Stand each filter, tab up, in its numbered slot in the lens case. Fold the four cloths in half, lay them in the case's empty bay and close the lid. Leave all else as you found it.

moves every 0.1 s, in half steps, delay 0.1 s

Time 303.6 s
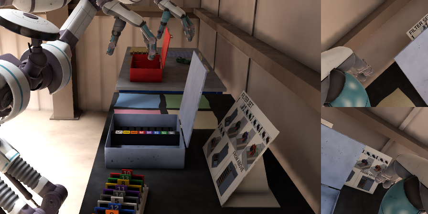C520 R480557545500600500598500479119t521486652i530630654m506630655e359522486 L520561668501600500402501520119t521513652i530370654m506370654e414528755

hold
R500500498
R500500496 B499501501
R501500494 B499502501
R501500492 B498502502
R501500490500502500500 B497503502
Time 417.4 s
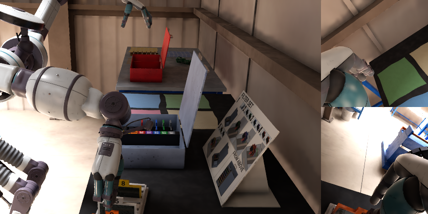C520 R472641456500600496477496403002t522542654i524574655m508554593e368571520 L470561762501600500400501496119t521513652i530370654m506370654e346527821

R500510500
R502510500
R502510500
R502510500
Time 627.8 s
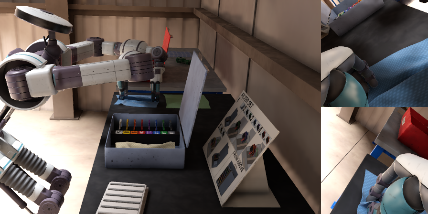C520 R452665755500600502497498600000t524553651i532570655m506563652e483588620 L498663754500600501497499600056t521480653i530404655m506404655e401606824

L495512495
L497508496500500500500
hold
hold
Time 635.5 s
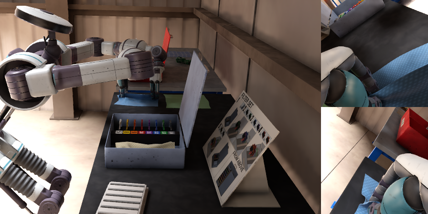C520 R452660755500600501497499600000t522553651i525571655m506563652e482585620 L498660753500600501497499600000t522449652i531432654m506431652e400606824

R500482500 L500482500
R500480500e498486500 L500480498t502472487
R500480500e496482500 L500480498
R500478498 L500478500
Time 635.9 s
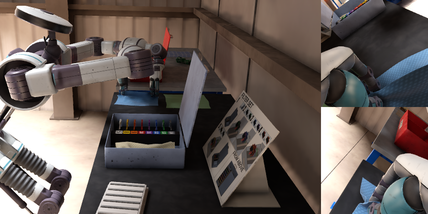C520 R452656755500600501497499600000t522553651i525571655m506563652e482583619 L498656753500600501496499600000t524449652i533432654m506431652e400605824

R500476498498498500500 L500476500
R500476498 L500476498
R500478500 L500478498
R500482500 L500482498
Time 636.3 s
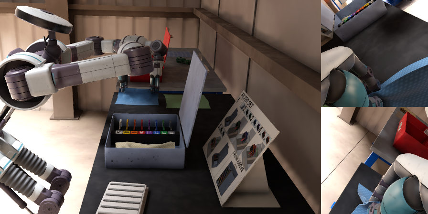C520 R452651755500600500497500600000t522553651i525571655m506563652e481580619 L498652752500600500496500600000t524449652i533432654m506431652e401605824

R500490500 L502490500
hold
L500500500
L500500500498500500500
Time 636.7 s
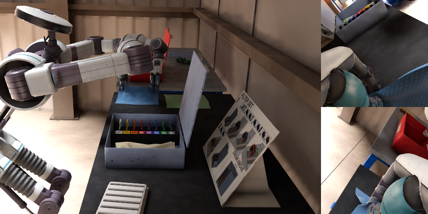C520 R452650755500600500497500600000t522553651i525571655m506563652e481580619 L498650752500600500496500600000t524449652i533432654m506431652e401604824

hold
hold
R500488498 L500490500
R500478496 L500478500
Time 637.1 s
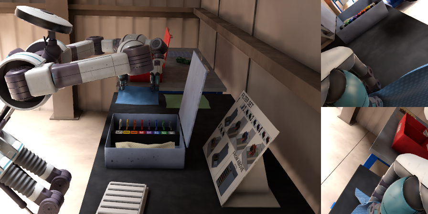C520 R452649755500600500497500600000t522553651i525571655m506563652e481580619 L498650752500600500496500600000t524449652i533432654m506431652e401604824

R501470494 L500470500e504486498
R501468494e495476495 L500468500
R501466494e495474491 L502466500
R501466494e497484492 L502466498
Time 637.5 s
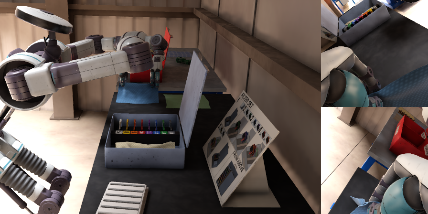C520 R453642754500600500497500600000t522553651i525571655m506563652e481576617 L498643752500600500496500600000t524449652i533432654m506431652e401602824

R501470490e497486490 L502468496
R501470488e497486488 L503470494502502502500
R501468488 L503468494
R502468486 L503468492
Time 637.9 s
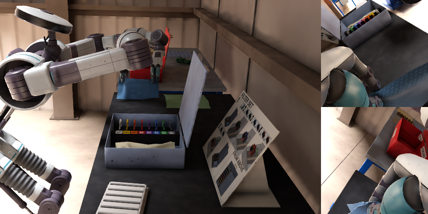C520 R453635752500600500497500600000t522553651i525571655m506563652e480573614 L498636752499600500497500600000t524449652i533432654m506431652e403600823

R502468484 L501468490
R502466484 L501468488
R505464478 L504464482
R505460472e496480469 L507460479
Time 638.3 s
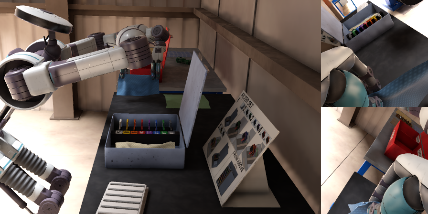C520 R453628748500600500497500600000t522553651i525571655m506563652e480571610 L499629749499600500497500600000t524449652i533432654m506431652e406598822

R506458466e494478467 L505458472
R506460465e494480465 L506460470
R504464464 L506462466
R507466463 L509464463
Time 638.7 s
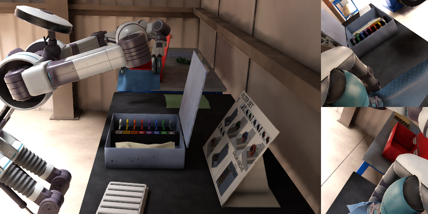C520 R454620741500600500497500600000t522553651i525571655m506563652e478566602 L500620743499600500497500600000t524449652i533432654m506431652e411595820

R509470459 L507470459
R509472457 L507474457
R508476455 L508478455e524482485
R508480453e491490455 L508480453
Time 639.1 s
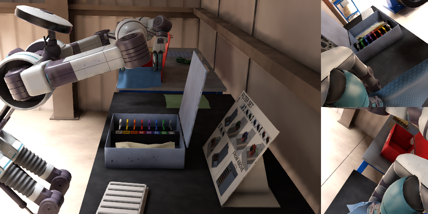C520 R456615733500600501497499600000t522553651i525571655m506563652e478566596 L501615735499600500497500600000t524449652i533432654m506431652e415594817

R507482444e491494442 L509482445
R508482436e490498434 L508484434
R511490429 L509492429
R513494427 L511494427
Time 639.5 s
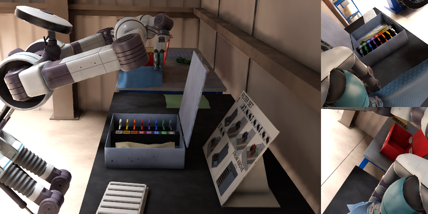C520 R458611719500600501497499600000t522553651i525571655m506563652e475566580 L503611721499600500497500600000t524449652i533432654m506431652e424589812

R511498425 L511496425
R511496427e483512427 L511496425
R509494427e479508427 L509496425
R509494427e477510427 L509496427
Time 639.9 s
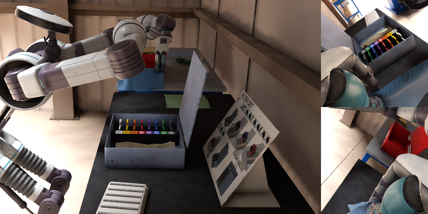C520 R460610703500600501497499600000t522553651i525571655m506563652e472569564 L506611705499600500497500600000t524449652i533432654m506431652e433587805

R509496425 L509496427
R511498425 L511496427e539484464
R511498427 L509496425
R511496427e470518434 L509496425
